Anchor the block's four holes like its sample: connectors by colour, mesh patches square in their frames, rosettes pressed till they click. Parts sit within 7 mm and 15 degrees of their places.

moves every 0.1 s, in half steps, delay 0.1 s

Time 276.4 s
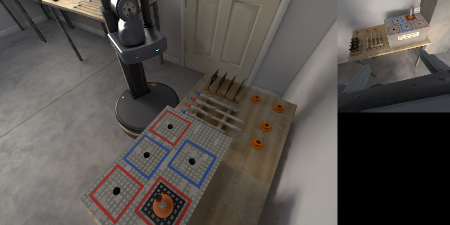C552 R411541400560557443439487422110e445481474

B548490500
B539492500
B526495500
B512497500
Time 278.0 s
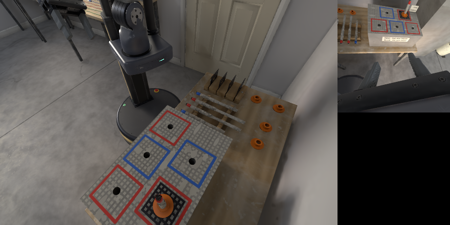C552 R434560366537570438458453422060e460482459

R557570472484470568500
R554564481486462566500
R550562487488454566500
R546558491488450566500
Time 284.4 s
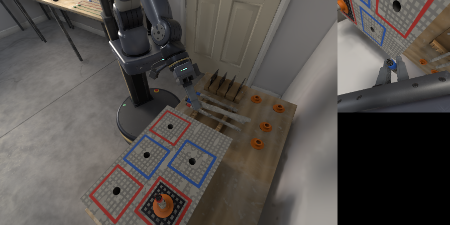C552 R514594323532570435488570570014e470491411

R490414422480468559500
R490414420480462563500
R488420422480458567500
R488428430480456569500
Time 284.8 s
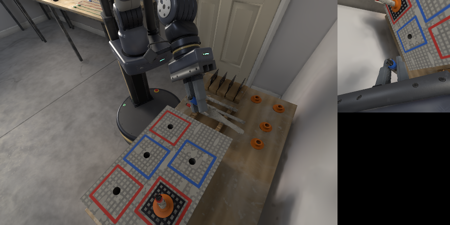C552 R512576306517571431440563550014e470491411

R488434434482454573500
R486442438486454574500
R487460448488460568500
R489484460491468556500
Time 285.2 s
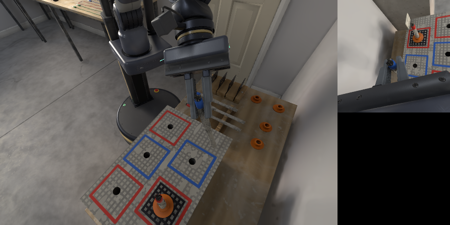C552 R509563292503569427404522517014e472494406

R493506476495478536500
R496522490496490516500
R498520500
R500508502
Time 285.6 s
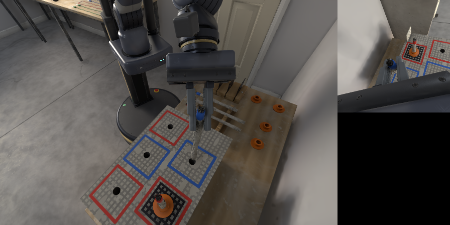C552 R508565287497566425400500504014e474497402

hold
hold
R498500502
R494504504
R492508504
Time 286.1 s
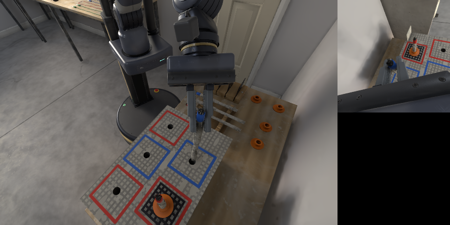C552 R508566287497566425400500504014e475498402

R494516502
R498522500
R498526500502500500500
R498532502
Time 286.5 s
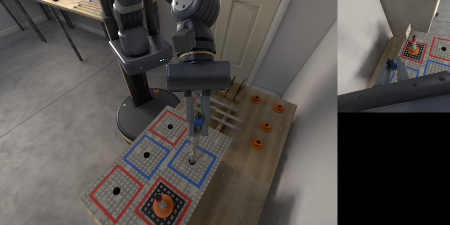C552 R508570287497566425400500504014e475498401

R498548502
R498564502
R498578502
R498578502
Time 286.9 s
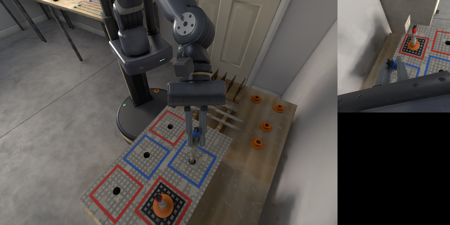C552 R508582287497567426400500504014e476501398

R498564502
R498544502
R500518502
R498504502
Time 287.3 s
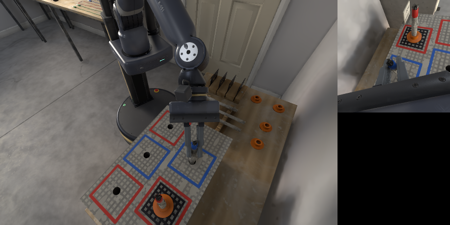C552 R508595287497567426400500504014e479506392

R498498502
hold
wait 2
R498496500500500500520
hold
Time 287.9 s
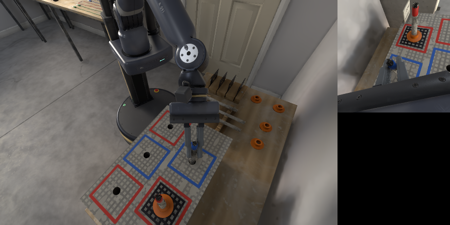C552 R508595287497567426400500504015e479507392

R498498502
hold
hold
hold
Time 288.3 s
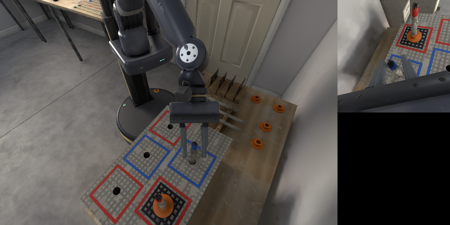C552 R508595287497567426400500504034e479506392

hold
hold
hold
hold
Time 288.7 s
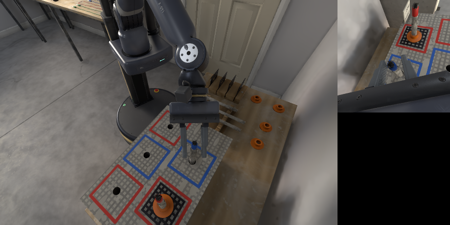C552 R508595287497567426400500504034e479506392

hold
R498494504
R498488510
R499466522
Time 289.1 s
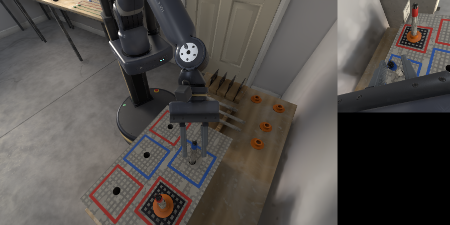C552 R508594288497567426400500504034e479506392

R501448536
R501440554500504490500
R500452570503508476500
R500478582509514460500
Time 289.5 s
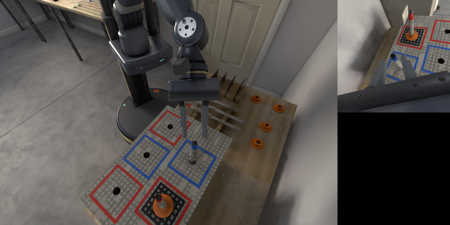C552 R508584297500567426400506506034e476499401

R500506586513520446500
R500526588514524438500
R498540584518526435500
R498546580522528435500
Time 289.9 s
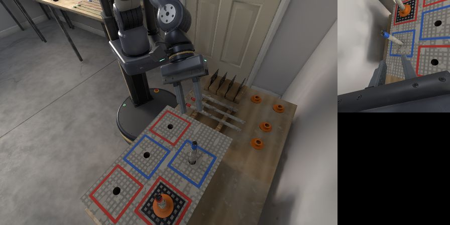C552 R509586316517570431413544523034e470491412

R498548578524530435500
R498552580528534437500
R496554582532536437500
R496556584536538441500
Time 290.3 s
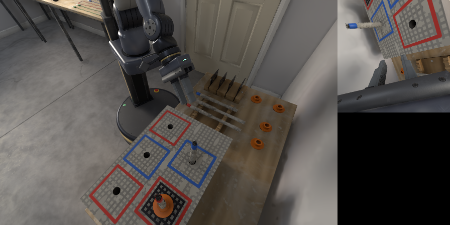C552 R508597333535569437452571552034e466489416

R494556582541538447500
R492556582543540449500
R492558584547544451500
R492560582549546455500
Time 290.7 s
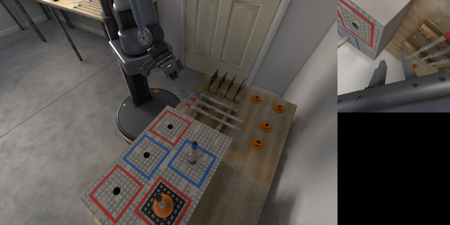C552 R507609351546570446502561580034e467490413

R492562580551546457500
R496568578553548461500
R502572570551546467500
R511576548541536477500
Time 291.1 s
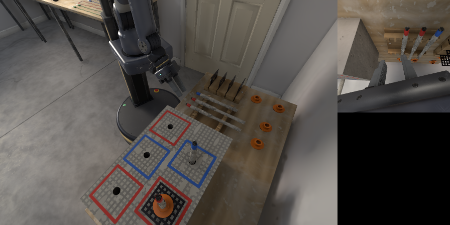C552 R506623369551574455547520586034e472495405

R521570521528522485500
R524554501514510494500
R520532491
R510514492
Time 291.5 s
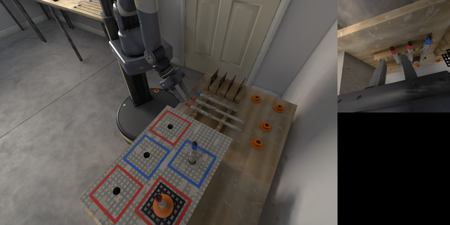C552 R511637372552576461560500580034e482507393

hold
R498500500
hold
R500502500
R512516494
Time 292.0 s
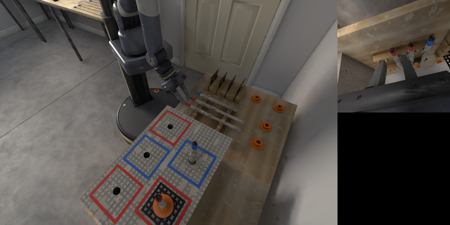C552 R512638372552576461560500580034e484509391

R524530485
R527538479
R528540481
R520532485
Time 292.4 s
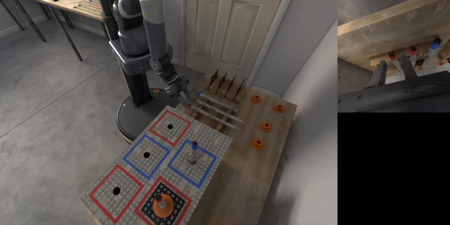C552 R516644369552576461560501580034e488515388

R512518492500500498500
R506508496
hold
hold
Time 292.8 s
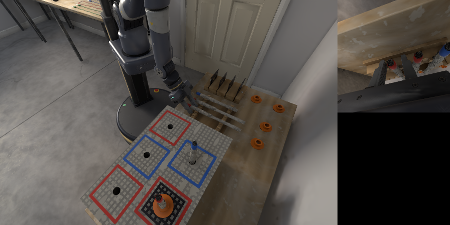C552 R519649366552576461560500580034e492521386

hold
R498498502500500500466
hold
hold
hold
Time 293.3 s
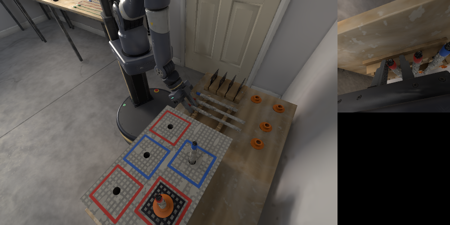C552 R519649367552576461560500580023e492520386

hold
hold
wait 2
R498494500
R498484498
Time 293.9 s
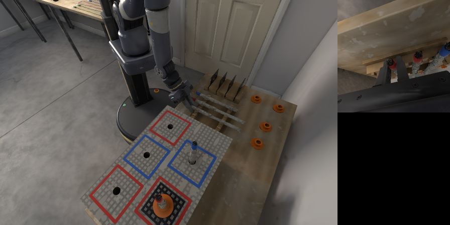C552 R519649367552576461560500580014e492520386

R498464498
R498440496500502498500
R489412476498516494500
R481394454498530492500
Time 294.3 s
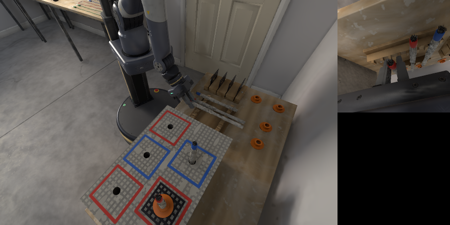C552 R519639365552576460561500579014e488513390

R474386439494534488500
R470382429490534486500
R470378423484528488500
R470382423482522492500
